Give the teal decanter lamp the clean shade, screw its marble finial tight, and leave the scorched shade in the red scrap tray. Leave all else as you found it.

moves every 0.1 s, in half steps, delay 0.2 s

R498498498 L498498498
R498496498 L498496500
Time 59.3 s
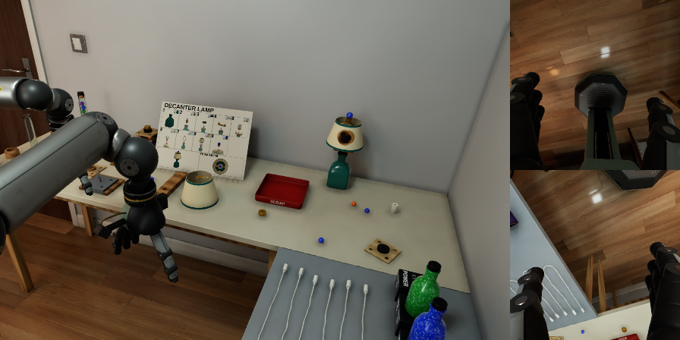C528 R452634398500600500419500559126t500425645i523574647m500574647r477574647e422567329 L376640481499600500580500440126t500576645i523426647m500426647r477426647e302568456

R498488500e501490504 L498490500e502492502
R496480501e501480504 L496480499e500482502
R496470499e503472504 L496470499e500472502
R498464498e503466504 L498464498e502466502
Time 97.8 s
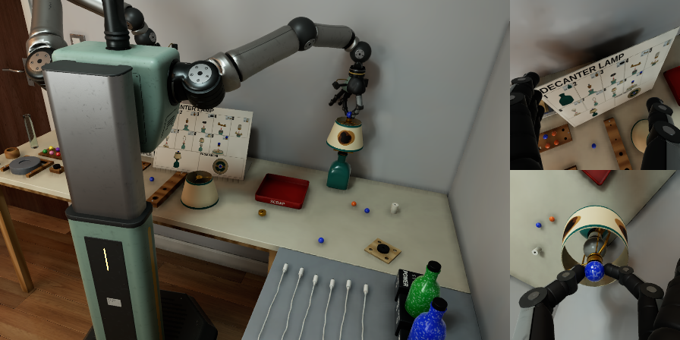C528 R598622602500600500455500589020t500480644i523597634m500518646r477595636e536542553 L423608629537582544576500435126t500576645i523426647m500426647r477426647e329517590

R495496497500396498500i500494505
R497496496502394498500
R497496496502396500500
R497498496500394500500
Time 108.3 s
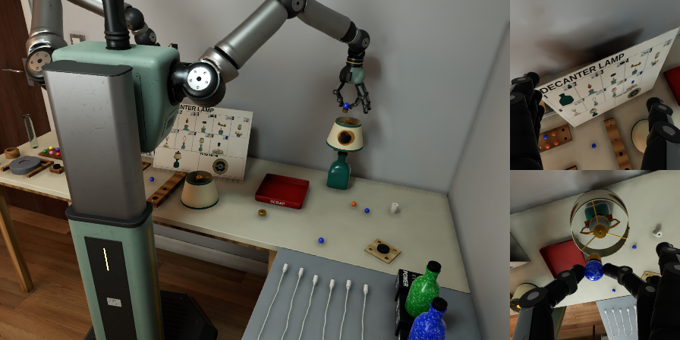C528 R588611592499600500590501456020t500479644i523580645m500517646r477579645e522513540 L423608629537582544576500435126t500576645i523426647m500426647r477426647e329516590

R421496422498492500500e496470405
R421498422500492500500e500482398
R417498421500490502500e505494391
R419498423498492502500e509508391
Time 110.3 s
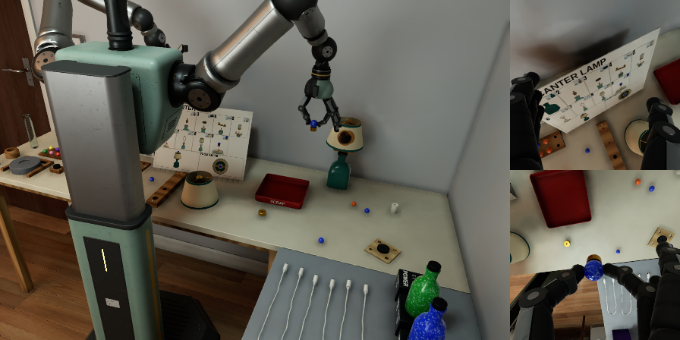C528 R558610538500600499592500461020t500479644i523580645m500517646r477579645e525512471 L440608624542582539569500428126t500576645i523426647m500426647r477426647e345517597

B493481430
B493480425
B493479422
B492479420
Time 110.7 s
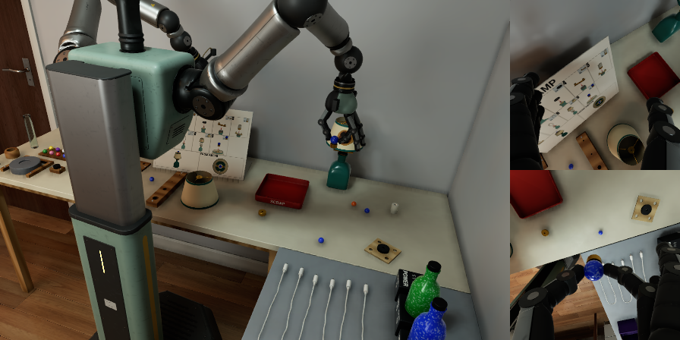C528 R570611498499600499581500441020t500479644i523580645m500517646r477579645e523512443 L475608609549582529551500414126t500576645i523426647m500426647r477426647e373517603

B492479420
B493479422
B493480425
B493481428
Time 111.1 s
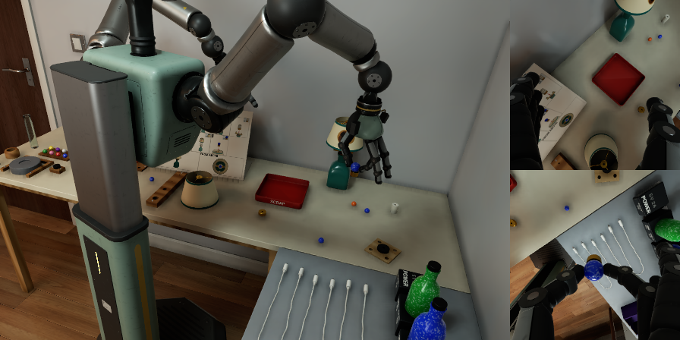C528 R573611454499600500565500424020t500479644i523580645m500517646r477579645e514512412 L507608584555582517529500404126t500576645i523426647m500426647r477426647e406517603

B494482434
B495484441
B495487450
B496489459
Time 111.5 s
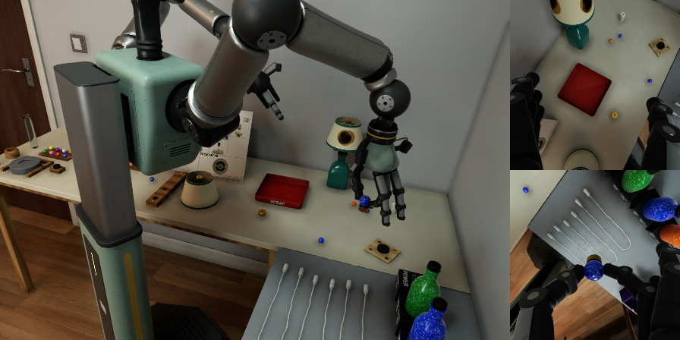C528 R568611420499600500550500413020t500479644i523580645m500517646r477579645e500512388 L526608560557582506511500401126t500576645i523426647m500426647r477426647e434517596

B498491469
B499494478
B499497489
hold
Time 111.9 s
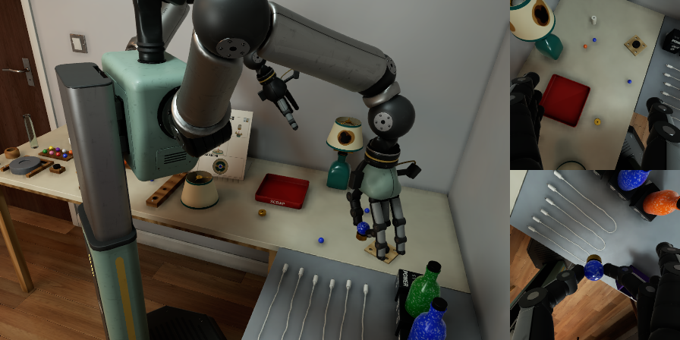C528 R561611399499600500539500408020t500479644i523580645m500517646r477579645e492512377 L537608543557582499499500400126t500576645i523426647m500426647r477426647e447517591

hold
hold
hold
hold
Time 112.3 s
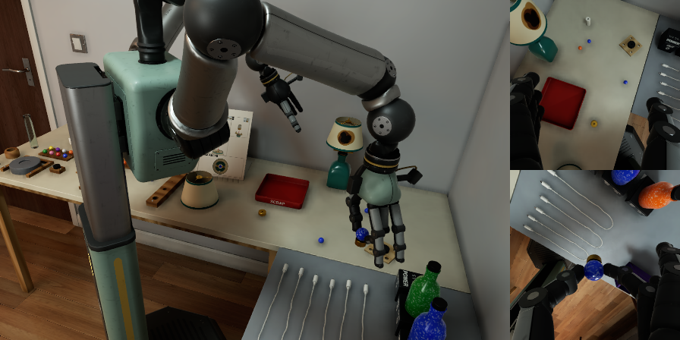C528 R560611399499600500538500408020t500479644i523580645m500517646r477579645e492512376 L537608543557582499499500400126t500576645i523426647m500426647r477426647e448517591

L511500514500498500500t500498500i500502500m500502500r500502500
L526504532500496500500t500496502i500502501m500502501r500502501
L541508550500492500500t500487504i500507502m500507502r500507502
L551508560500490500500t500499500i500501500m500501500r500501500
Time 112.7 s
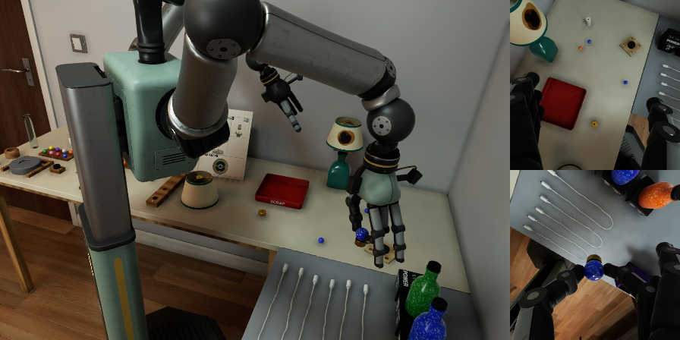C528 R560611398499600500538500408020t500479644i523580645m500517646r477579645e492512376 L540609545557582500500500400126t500574645i523427647m500427647r477427647e449518592

L558508567500488500500t500492502i500504501m500504501r500504501
L563510570500488500500t500505498i500498499m500498499r500498499e528520499
L565510570500488498500t500498500i500501500m500501500r500501500e530520497
L565510572502488498500t500490502i500505501m500505501r500505501
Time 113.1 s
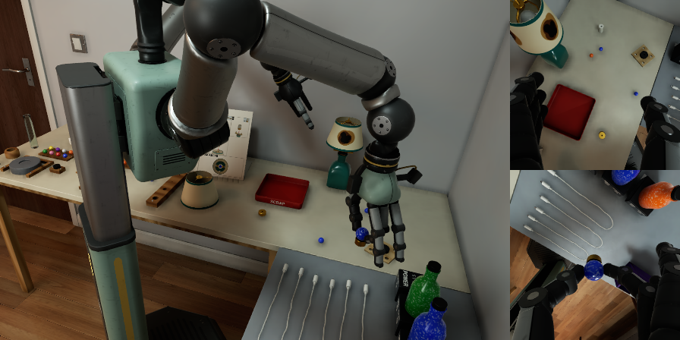C528 R560611398499600500538500408020t500479644i523580645m500517646r477579645e492512376 L552611558556582504507500400120t500568647i523431648m500431648r477431648e454523593

L563510572502488500500t500500499i500500499m500500499r500500499
L563510572500488500500t500505498i500498499m500498499r500498499
L566508574500488498500
L565510572502488498500
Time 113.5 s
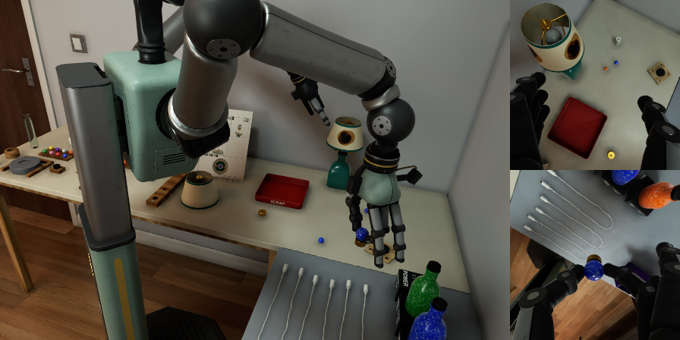C528 R560611398499600500538500408020t500479644i523580645m500517646r477579645e492512376 L569614575556583509517500401117t500567647i523432647m500432647r477432647e461528591

L563510570502488498500
L563508570500488498500i500499500m500499500r500499500e550548483
L560506567500490500500e551556481
L553508560500490500500e550550473
